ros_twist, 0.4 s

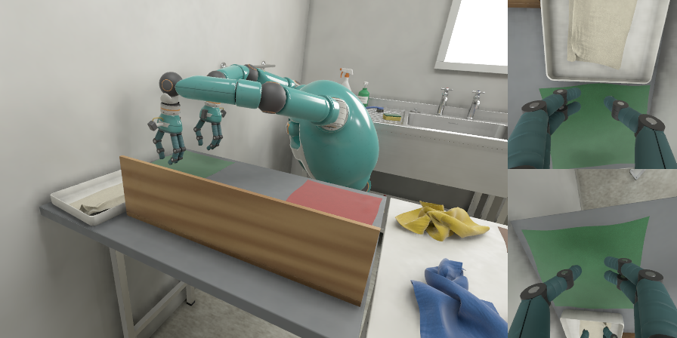R 554 183 74, 16 2 -99, -75 65 -11, 32, tips 0 -24 145, 12 25 147, -12 25 147. L 680 326 74, 11 0 -99, 75 -66 8, 33, tips 0 25 145, 12 -24 146, -12 -25 146. Base. Camera 576 1266 425, -18 -91 -38, -98 17 5

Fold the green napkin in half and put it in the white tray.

right_twist: {linear: {x: 0.010, y: -0.065, z: -0.083}, angular: {x: -0.05, y: 0.31, z: 0.08}}
right_gripper: {position: 0.031}
right_thumb: {thumb_x: 0.000, thumb_y: -0.005, thumb_z: 0.002}
right_index: {index_x: 0.000, index_y: 0.003, index_z: 0.004}
right_middle: {middle_x: 0.000, middle_y: 0.003, middle_z: 0.004}
left_twist: {linear: {x: 0.004, y: -0.054, z: -0.082}, angular: {x: 0.00, y: 0.17, z: 0.08}}
left_gripper: {position: 0.028}
left_thumb: {thumb_x: 0.000, thumb_y: -0.003, thumb_z: 0.001}
left_index: {index_x: 0.000, index_y: 0.002, index_z: 0.001}
left_middle: {middle_x: 0.000, middle_y: 0.002, middle_z: 0.001}
cmd_vel: {linear: {x: 0.000, y: 0.000}, angular: {z: 0.000}}
